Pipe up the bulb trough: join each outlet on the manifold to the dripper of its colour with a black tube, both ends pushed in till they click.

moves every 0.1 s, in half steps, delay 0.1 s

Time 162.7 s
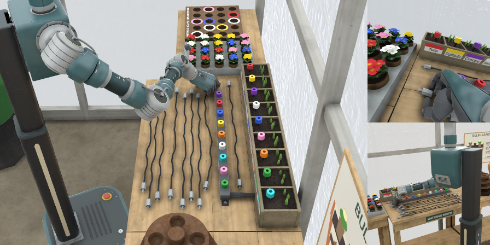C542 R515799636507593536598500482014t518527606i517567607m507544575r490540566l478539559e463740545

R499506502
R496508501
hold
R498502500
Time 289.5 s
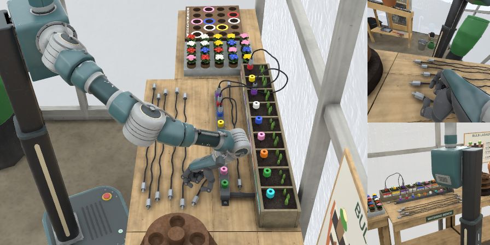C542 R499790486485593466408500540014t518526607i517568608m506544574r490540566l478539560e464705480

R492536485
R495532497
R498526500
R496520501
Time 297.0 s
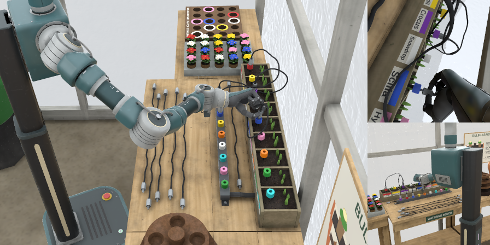C542 R560763550575530442563491577002t516534605i520558608m506545563r490544556l478542551e466722495

R496504499500500502500i503482489
R496504501507500513500t503514492i503484491e505486495
R496502501514500523500t503513492i503485491
R494500501516498531500
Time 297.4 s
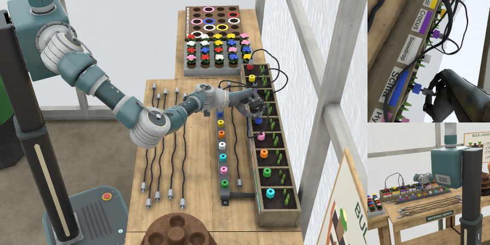C542 R560764550575532442564491577002t516535605i518558608m506545563r490544556l478542551e466721494

R493500504518496531500i503485492
R493502504518498531500t503512492i503486492
R491502504518498533500
R491502506518496533500
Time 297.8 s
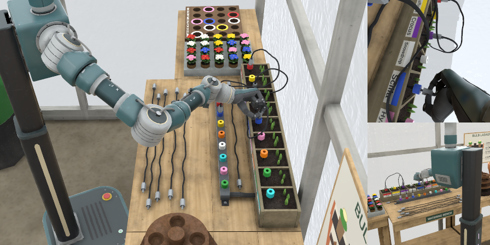C542 R560765550565556448565496576002t517534606i518558608m506545563r490544556l478542551e467716491

R491502506520496530500
R491504506516498525500
R491506506510498516500t502515491i503483490
R489510507504498509500
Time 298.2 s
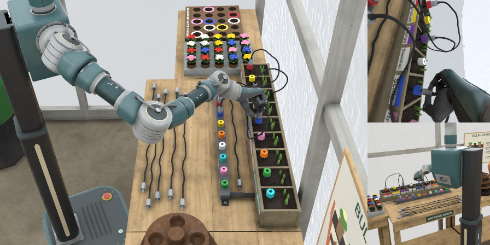C542 R559765550552573457564499577003t517534606i518558608m506545563r490544556l478542551e468712490

R489514505
R488516503
R490516500
R492516500
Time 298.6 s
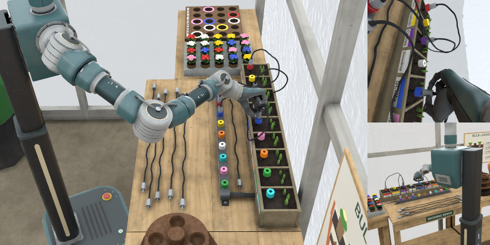C542 R559766551550576459564500577003t515534606i520558609m506545563r490544555l478542551e468712490

hold
hold
R490520500500500502500
R490524500502500500500
R490528500502500500500
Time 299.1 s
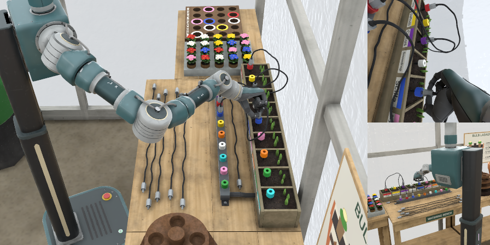C542 R559766551551576459564499577003t515534606i520558609m506545563r490544555l478542551e468712490

R491526498502500500500
R491524498504500499500
R491528498504500499500
R492532500502500500500
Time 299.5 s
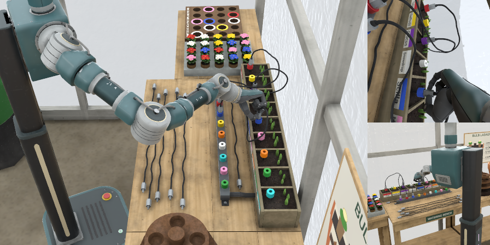C542 R558768551552576462564495577003t515534606i520559609m506545563r490544555l478542551e467713489

R491536498500500500500
hold
R489534498499500502500
hold
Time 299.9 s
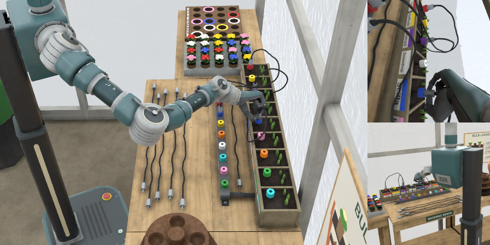C542 R559768551554576463563492577003t514534605i520559609m506545563r490544555l478542551e467714489

hold
R494516501
R496502501
R496496501
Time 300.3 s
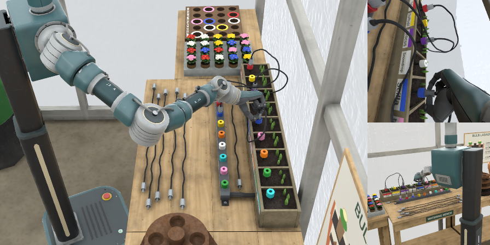C542 R559768551554576463564492577003t514534605i520559609m506545563r490544555l478542551e467714489

R496492501
R496492501
R496492501t504513493i502484490
Rt504515492i502483489
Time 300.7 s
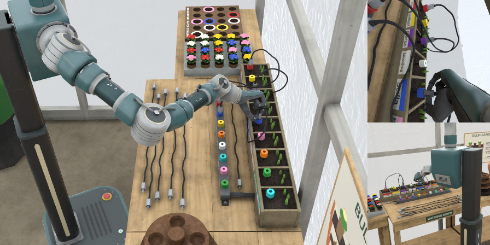C542 R559768551553576462564494577003t515534606i520558609m506545563r490544555l478542551e467713489

Rt504516491i503482488
R496492501
hold
hold
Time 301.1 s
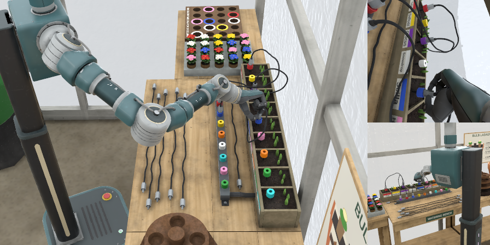C542 R559768551553576462564494577003t516534607i518558609m506545563r490544555l478542551e467713488

Rt503514492i503484490m500500501r500499501l500500501
Rt502506497i502494494m500499505r500499502l501499503
Rt501497499i499505498m500498508r500496506l501498507
Rt500493500i498510498m500500506r500497509l500498505
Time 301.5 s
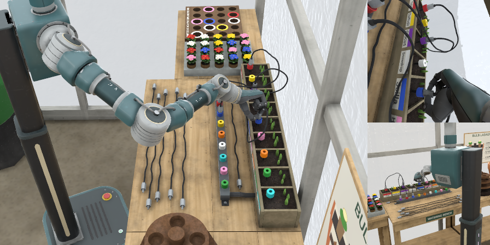C542 R559768551553576462564494577003t517533607i519558609m506544564r490543556l478541552e467713488

Rt500492501i498510499m500500508r500498509l500499503
Rt500494500m500500503r500500507l500500502
Rt500498499i500502500m500500503
Rt500500499r500501503
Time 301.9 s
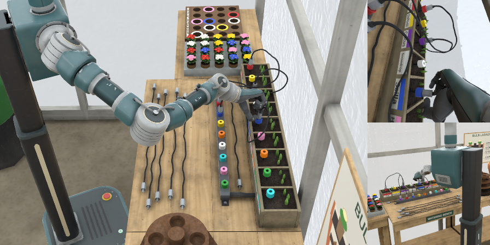C542 R558767551553576463564493577015t517526607i517568607m506543573r490540566l478539557e467713488

R495498503t500501500i500499500m500500502l500500501
R489490507
R486482510l501500501e503488495
R484478510
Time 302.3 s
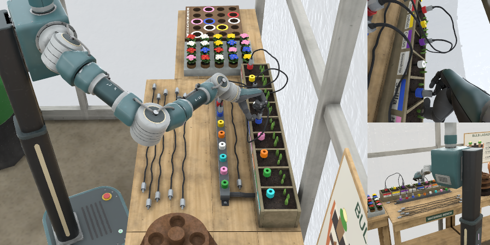C542 R558766551553576463564493577015t517526606i517568607m506543574r490540568l478539559e467713488

R473470517m500500499r500500498
R459460526
R445450536
R440446539
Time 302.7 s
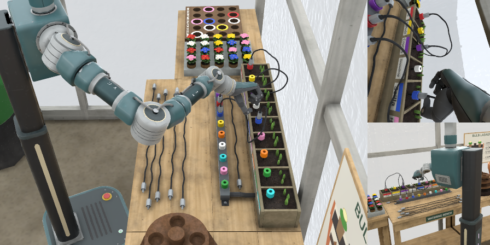C542 R553760555553576463564493577014t517526606i517568607m506543574r490541567l479539559e467710487

R452456532
R475478516
hold
R498500500
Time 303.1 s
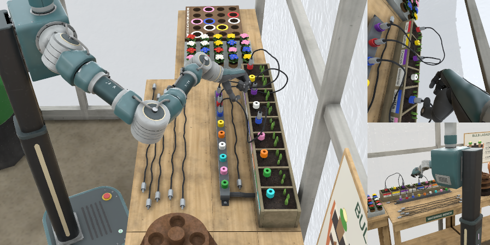C542 R544752561553576463564493577014t517526606i517568607m506543574r490541567l479540559e467709487

hold
R483494481498490507500
R458486444490470517500
R437482412485456524500
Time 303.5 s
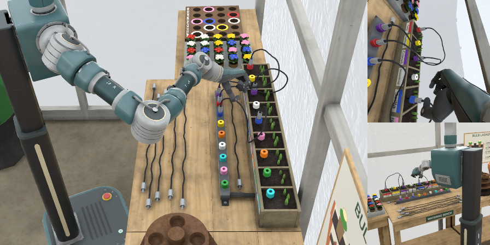C542 R543752561552577464562495578014t517526606i517568607m506543574r490541567l479540559e467708485

R429484402484452529500
R430490406484450529500
R433498411484450529500
R436506415484450529500
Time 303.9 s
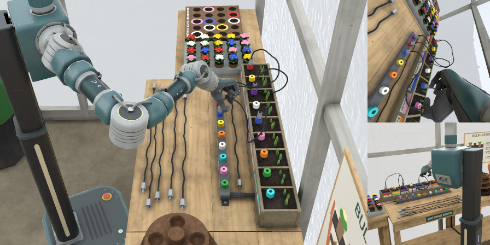C542 R531749544549582470537511592014t517526606i517568607m506543574r490541567l479540559e453693467

R436510415485450530500
R438512416485450530500
R439512420486450528500
R443516426486450528500
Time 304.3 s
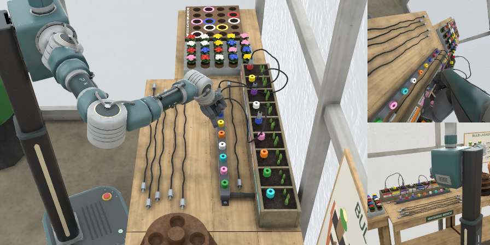C542 R516751524539589477494527596014t517526606i517568607m506543574r490541567l479540559e443684459

R447522428485450530500
R453530435483450531500
R457538443482452529500
R459544450482452529500
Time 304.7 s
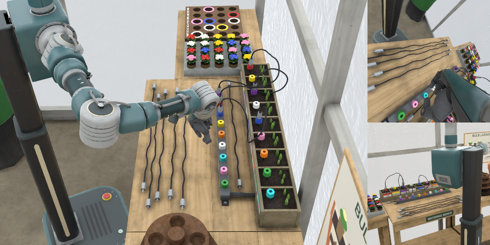C542 R505756509528594480455531584014t517526606i517568607m506543574r490541567l479540559e440683458

R462546456482450529500
R467544459484450529500
R470542462484452529500
R473542467482452529500
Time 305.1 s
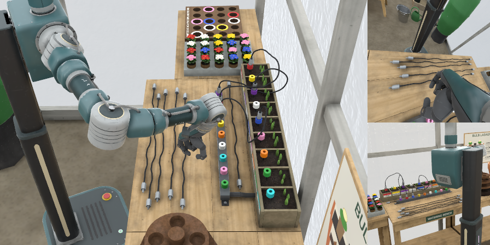C542 R498765499516596477423526559014t517526606i517568607m506543574r490541567l479540559e445687461

R477540473482450527500e538532530
R480538476482452527500e536528530
R481536480484452527500
R481538482485458524500
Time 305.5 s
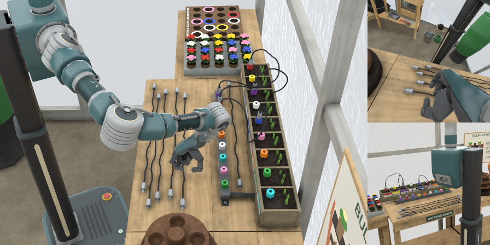C542 R493773493506595471406515529014t517526606i517568607m506543574r490541567l479540559e452694466

R484538483490468517500
R486536487494482510500
R489536488
R491528490
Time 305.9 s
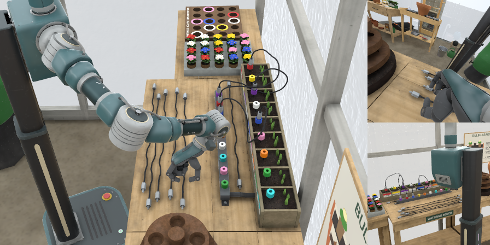C542 R489782488500593464400500501014t517526606i517568607m506543574r490541567l479540559e456699471

hold
hold
R497498503
hold
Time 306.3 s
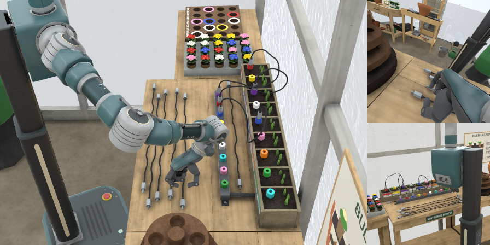C542 R488785487500593463400500501014t517526606i517568607m506543574r490541567l479540559e456700471

hold
R495516489
R494536475498502500500
R492544469
R494542475500502500500
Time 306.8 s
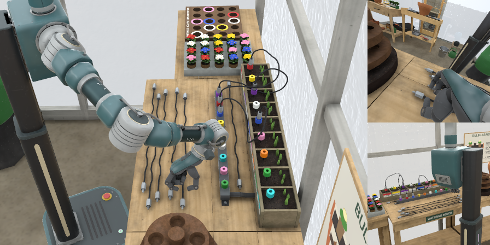C542 R488789484500593463400500501014t517526606i517568607m506543574r490541567l479539559e456702471

R494536485
R497530497
R498526500
R499522502
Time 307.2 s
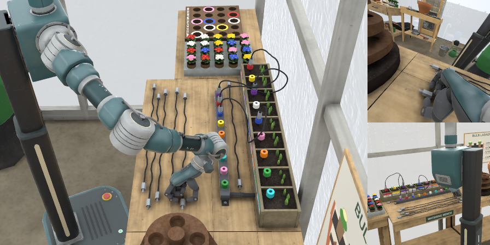C542 R487797481499593463400500502014t517526606i517568607m506543574r490541567l479540559e456705473

hold
R496508501
Ri500500501
Rt499500501m500501501
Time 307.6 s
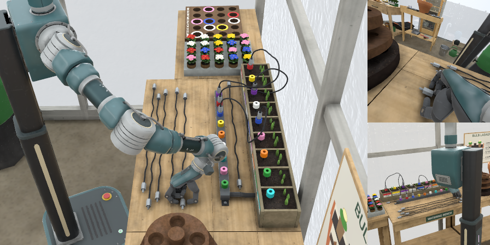C542 R487799481499593463400500502014t518526606i517567607m506543574r490541567l479540559e457706474

Rt499502501i500499501
Rt499504501i500496501
R496506501500498500500
Rt499504501i500496501
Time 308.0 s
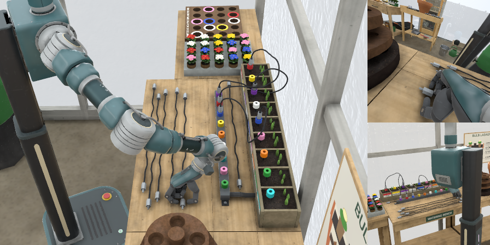C542 R487799481499593463400500502014t518527606i518567607m506544574r490541567l479540559e457706474

Rt499503500i500496501m500499500
R498506500500498500500t499503500i500496501
Rt499498500i500496500
R498504500500498500500i500496501
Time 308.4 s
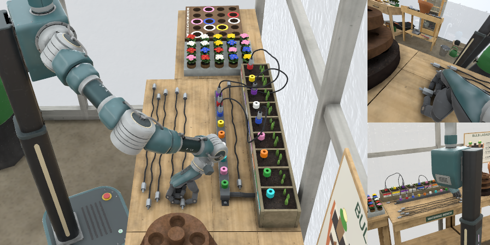C542 R487799481500593463400500501008t518530606i518562607m506543575r490541567l479540559e457706473

R498502500i500496501
R498492500i500496501
R499478502i500496501
R499458513i501495500
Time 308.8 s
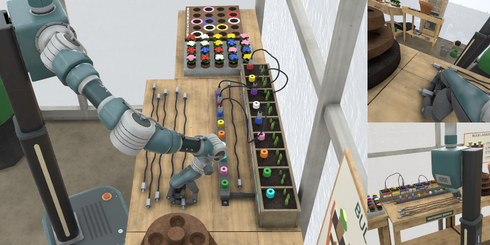C542 R487799481500593463400500500008t518528606i518559608m506543574r490541567l479540559e457706473

R497442521i500499499
R496436528t500508497i501494495m500500498r500500498l500500499
R496440526t501516494i502488491m500500497r500500497l500500497
R498462517500498500500t502521490i504483488m500500497
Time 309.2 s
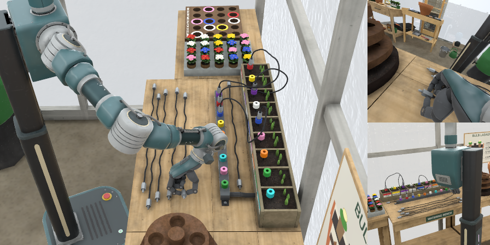C542 R487789484500593463400500500007t517528606i519556607m506543574r490541566l479540559e455701471

Rt502518491i503484490m500500497r500500497
R498498500t502518490i502481489m500500497r500500497l501500498
Rm500500497l501501498
Rm500500497r500500497l500501498
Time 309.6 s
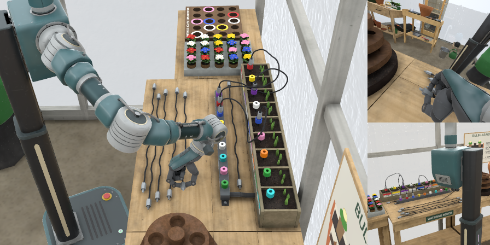C542 R487784486500593463400500499002t518532606i519556607m507543571r490540563l479540556e455700470

Ri505480486m500500497r500500497l500500498
R498498500500502500500
R499494502502518493500m500500497r500501497l500501498
R501490504506540482500
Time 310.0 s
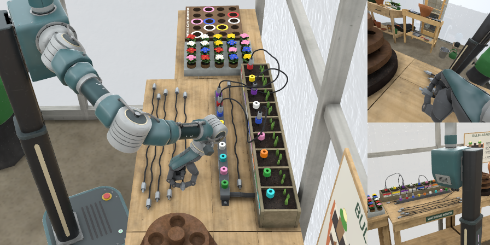C542 R487784486500593463400500500002t518533607i518556608m507543567r491540559l479540553e455700470

R500484502508552475500
R500482502506556474500i504480487m500501498r499501499l500501499
R500482502504556474500
R503484503504556474500
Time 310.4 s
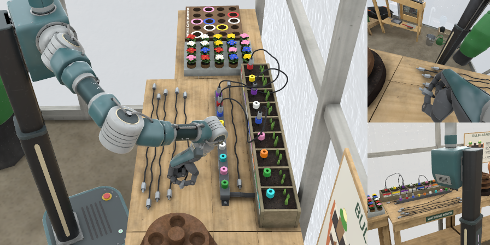C542 R488781487503594466407514533002t518533607i518556608m507543564r490541557l479542552e450695465

R503482503502556473500i504480486m500501499r500501499
R503482503497554472500
R503480503495552470500
R501480504494552468500
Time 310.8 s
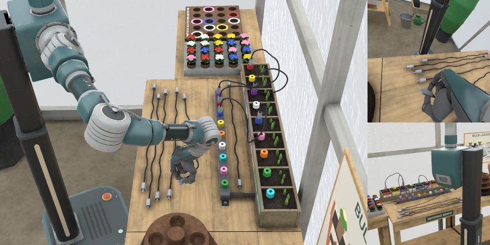C542 R489778487507593464432531566003t518533607i519556608m507545562r490542556l478542551e442687459

R501478504492550469500
R501476504492550467500
R503476503489548466500
R501476504489546466500e464472488
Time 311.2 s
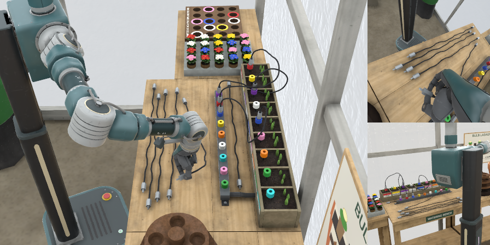C542 R491773487514588455469547582003t518533607i519556608m507545562r490543556l478542551e435678455

R501474506489544464500
R503472505489544462500
R503472505486542460500
R505476505486540458500
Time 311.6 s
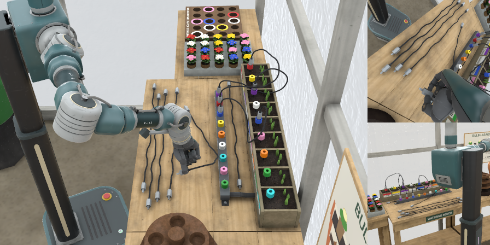C542 R492768487520579442509557582003t518533607i519556608m507545562r490543556l478542551e428673454

R512482505487538456500
R518490506487538456500
R525500508489536453500
R531508507490534451500
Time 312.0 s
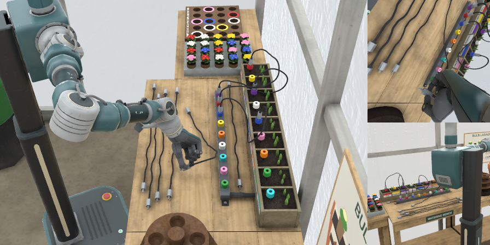C542 R494764488524568431543556570003t518533607i519556608m507545562r490543556l478542551e428673453

R532512506490532449500
R533514508491532447500
R535514508493530446500
R535514508495530446500
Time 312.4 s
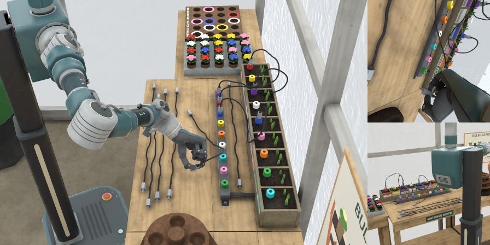C542 R501765488527553420576540552003t518533607i519556608m507545562r490543556l478542551e437683457

R535514508497520453500e547554534
R535516510498506466500e533540527
R543518506498494476500
R548528503500486482500
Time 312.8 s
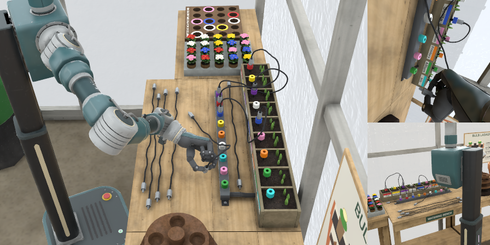C542 R509768490530541414592511537003t518533607i519556608m507545562r490543556l478542551e447694463

R557530498500484482500
R558532500500484484500
R541524500499488488500
R517510502
